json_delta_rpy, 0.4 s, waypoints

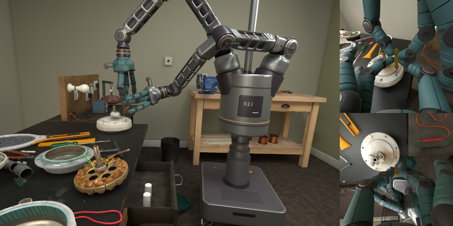R 310 -799 334, -1 0 -100, -100 -8 1, 10, tips 0 -20 231, 37 133 229, 0 18 234, -37 124 232. L 305 -793 294, 51 -83 -22, -86 -52 -1, 11, tips 0 21 231, 37 -137 226, 0 -18 234, -37 -136 226. Camera 1490 -344 496, -97 -13 -21, -14 99 4

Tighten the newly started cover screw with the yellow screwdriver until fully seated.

{"right": {"position": {"x": 0.7, "y": -0.3, "z": -2.1}, "rotation": {"roll": 0.1, "pitch": 0.1, "yaw": 5.0}, "grip": 0.07, "thumb": {"thumb_x": 0.0, "thumb_y": -2.7, "thumb_z": 0.2}, "index": {"index_x": 0.0, "index_y": 0.6, "index_z": -0.1}, "middle": {"middle_x": 0.0, "middle_y": 2.7, "middle_z": 0.1}, "ring": {"ring_x": 0.0, "ring_y": -0.5, "ring_z": 0.2}}, "left": {"position": {"x": -0.5, "y": 0.3, "z": -0.6}, "rotation": {"roll": -0.5, "pitch": 0.2, "yaw": 0.0}, "grip": 0.00, "thumb": {"thumb_x": 0.0, "thumb_y": -10.6, "thumb_z": -4.1}, "index": {"index_x": 0.0, "index_y": 11.5, "index_z": 5.7}, "middle": {"middle_x": 0.0, "middle_y": 15.8, "middle_z": -6.1}, "ring": {"ring_x": 0.0, "ring_y": 11.6, "ring_z": 5.8}}}
